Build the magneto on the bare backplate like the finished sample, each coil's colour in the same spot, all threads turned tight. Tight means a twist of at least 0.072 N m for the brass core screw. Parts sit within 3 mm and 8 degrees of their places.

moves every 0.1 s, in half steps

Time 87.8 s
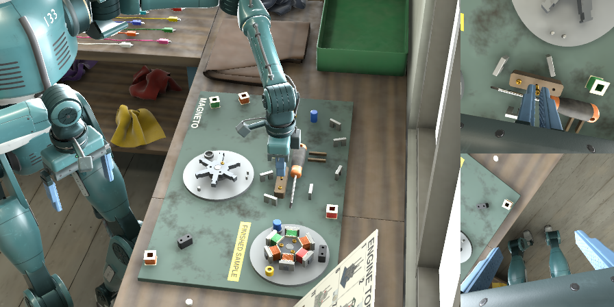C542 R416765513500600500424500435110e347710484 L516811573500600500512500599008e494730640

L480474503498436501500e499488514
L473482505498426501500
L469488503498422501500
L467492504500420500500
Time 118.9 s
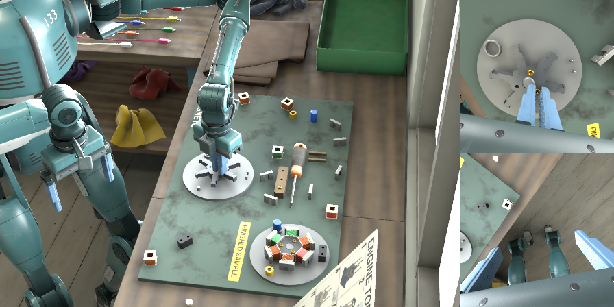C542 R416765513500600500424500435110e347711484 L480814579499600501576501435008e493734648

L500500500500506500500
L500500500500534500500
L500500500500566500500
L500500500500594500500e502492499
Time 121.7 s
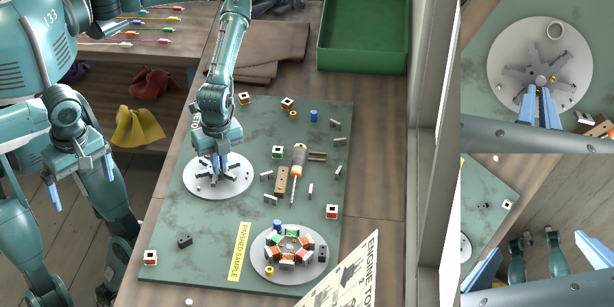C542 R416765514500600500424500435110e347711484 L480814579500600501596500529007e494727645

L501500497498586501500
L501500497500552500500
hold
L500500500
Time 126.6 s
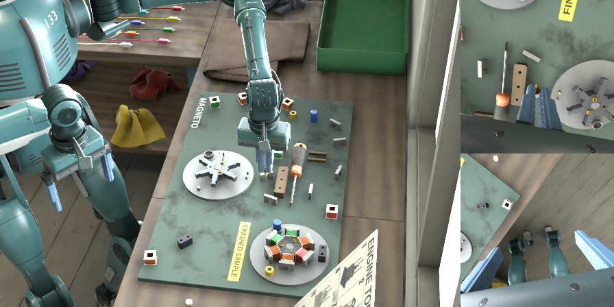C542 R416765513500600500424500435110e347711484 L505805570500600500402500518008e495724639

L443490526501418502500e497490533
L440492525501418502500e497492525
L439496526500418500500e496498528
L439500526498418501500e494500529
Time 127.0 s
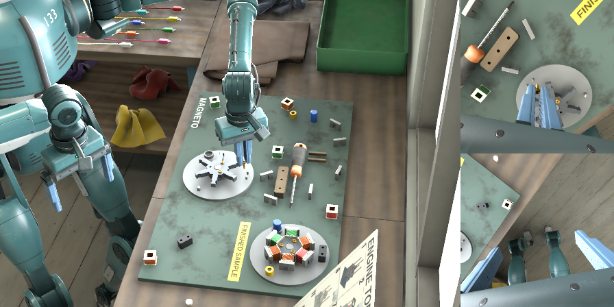C542 R416765513500600500424500435110e347710484 L493804576501600500408501461008e494723645

L440500525498418501500
L440502525501418502500
L441506527501418502500
L446510524500422500500
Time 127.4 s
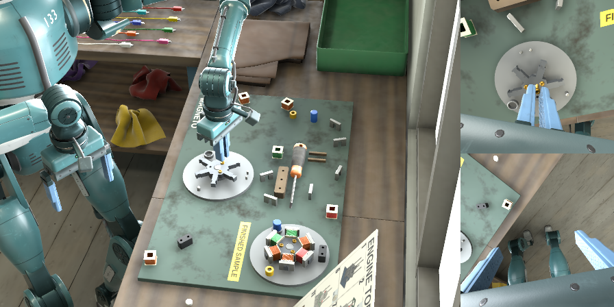C542 R416765513500600500424500435110e347711484 L480804581500600500445500416008e493724650

L452514520498428501500
L464518515499442503500e499504503
L480518510501458502500
L490512504500476500500
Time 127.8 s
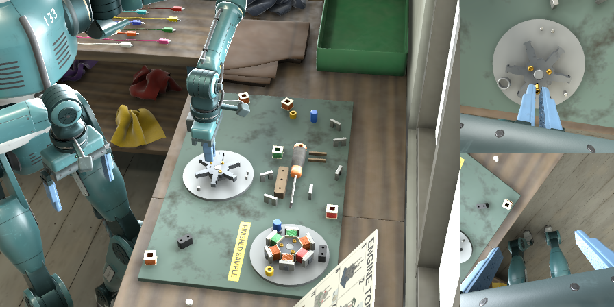C542 R416765513500600500424500435110e347710484 L474808584500600501480501402008e493725651

hold
hold
L502500499
hold
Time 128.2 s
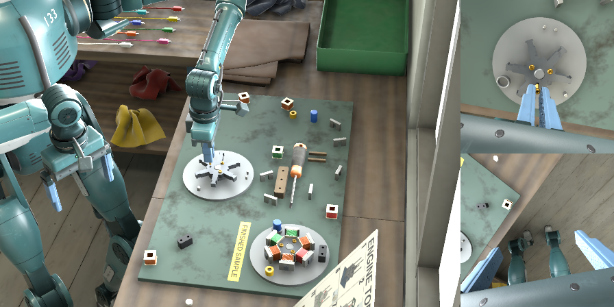C542 R416765513500600500424500435110e347710484 L474808584500600500482500402008e493725651

hold
L500502500499500506500
L500504500498500508500
L501506502498500508500
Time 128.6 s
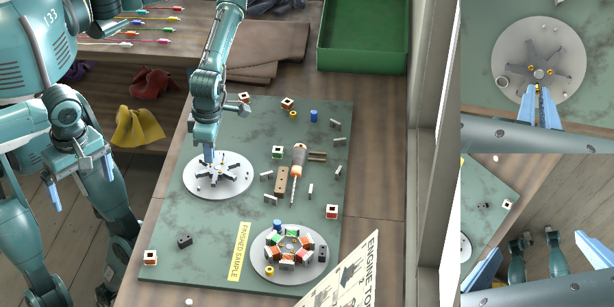C542 R416765513500600500424500435110e347710484 L474809584496600499482498402008e493725652

L500506500
L500508500
L500508500
L500512500
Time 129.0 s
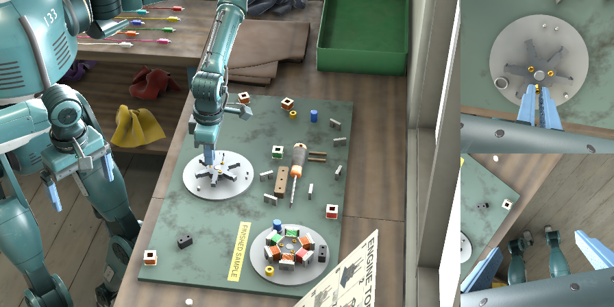C542 R416765513500600500424500435110e347710484 L474810584495600499481498402008e493726652

L500514500
L500514500
L500512500
L500508500
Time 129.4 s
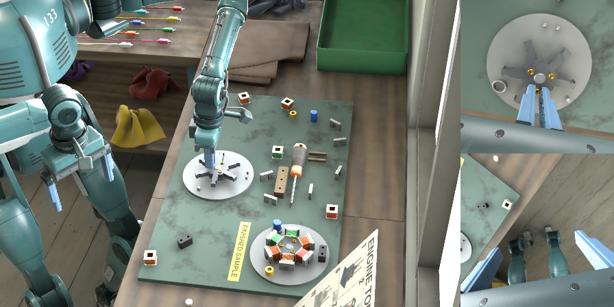C542 R416765513500600500424500435110e347710484 L474813584495600499481498402008e493727651

L500504500
L500502500
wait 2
L500502500500536500500
L500500500500572500500
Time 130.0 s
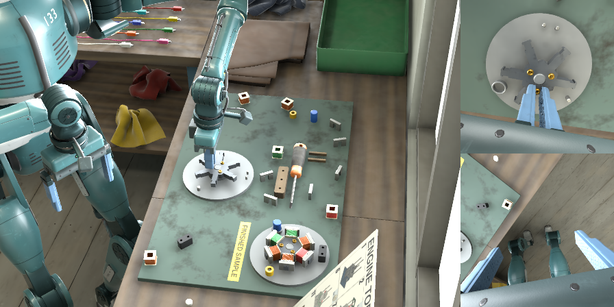C542 R416765513500600500424500435110e347710484 L474813584495600499473498404008e493727650

L500500500500600500500e504490483
L500500500500614500500
L500500500500620500500
L499500498500620500500
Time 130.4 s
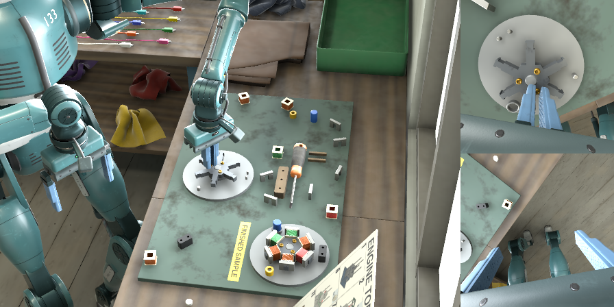C542 R416765513500600500424500435110e347711484 L474813584495600503413498450008e494726648

L499500498500622500500
L499500498500622500500e504490483
L499500498500622500500
L499500498500622500500
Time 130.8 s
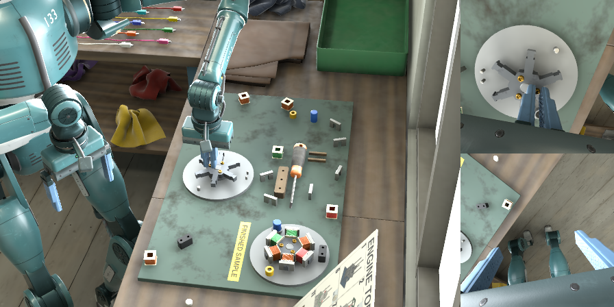C542 R416765513500600500424500435110e347711484 L474813584499600506406497534008e494724645

L499500498500622500500
L497500499500620500500
L497500499500620500500
L497500499501622502500
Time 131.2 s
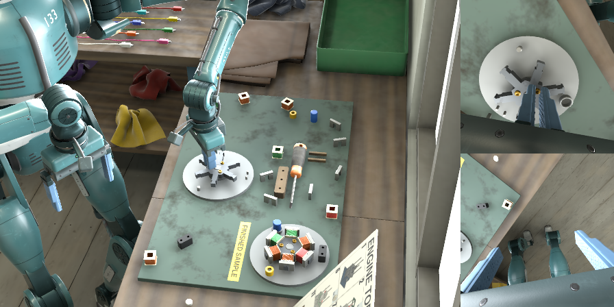C542 R416765513500600500424500435110e347711484 L474813584504600505465497594008e494724644

L497500499501622502500
Re500500500 L497500499501622502500e496510517
L497500499499622503500
L498500501499622503500
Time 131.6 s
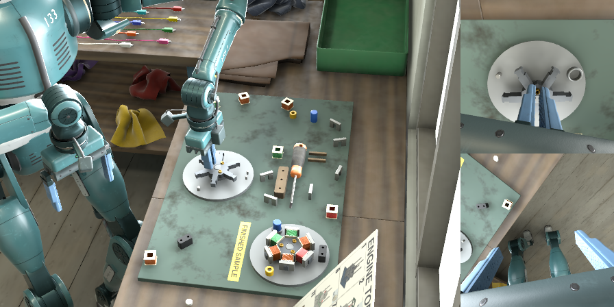C542 R416765513500600500424500435110e347711484 L474813584505600501550497587008e494725646

L498500501500620500500
L498500501500618500500e496504517
L498500501500608500500
L498500501501590502500
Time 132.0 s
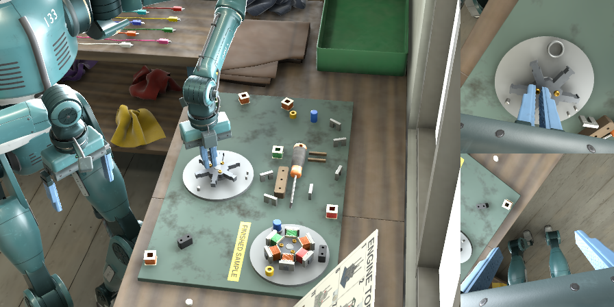C542 R416765513500600500424500435110e347711484 L474813584504600497598497522008e493725649

L498500501501554502500
L498500501500522500500
hold
hold
